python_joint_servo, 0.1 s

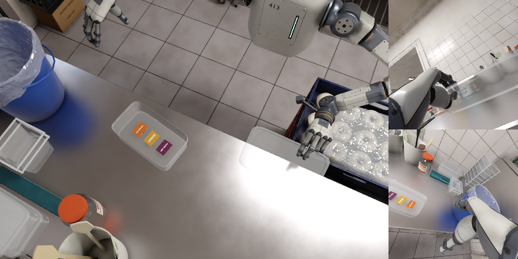R joints 94 78 -49 90 -108 103 -156, 415 -442 1185, 0 0 -100, 94 -34 0, 96, tips 15 -12 123, 21 106 124, 4 106 125, -13 107 122, -28 104 102. L joints 21 75 -76 122 -79 -71 135, 432 238 956, 91 -8 -40, -40 -1 -91, 0, tips 14 -43 121, 25 -55 125, 4 -56 125, -10 -43 56, -22 -41 51. Torso joints 574. Camera 872 107 1926, -34 -21 -92, -45 89 -4
right.servo_j([1.648, 1.354, -0.849, 1.579, -1.891, 1.796, -2.729])
right.gripper.move(0.096)
right.move_thumb(0.015, -0.012, 0.123)
right.move_index(0.021, 0.106, 0.124)
right.move_middle(0.004, 0.106, 0.125)
right.move_ring(-0.013, 0.107, 0.122)
right.move_little(-0.028, 0.104, 0.102)
left.servo_j([0.362, 1.307, -1.332, 2.122, -1.381, -1.241, 2.359])
left.gripper.move(0.000)
left.move_thumb(0.014, -0.043, 0.121)
left.move_index(0.025, -0.055, 0.125)
left.move_middle(0.004, -0.056, 0.125)
left.move_ring(-0.010, -0.043, 0.056)
left.move_little(-0.022, -0.041, 0.051)
torso.move(0.574)

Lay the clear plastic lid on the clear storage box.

left.servo_j([0.375, 1.304, -1.319, 2.158, -1.351, -1.230, 2.314])
left.move_thumb(0.018, -0.068, 0.109)
left.move_index(0.020, -0.038, 0.116)
left.move_middle(0.005, -0.039, 0.114)
left.move_little(-0.021, -0.041, 0.052)
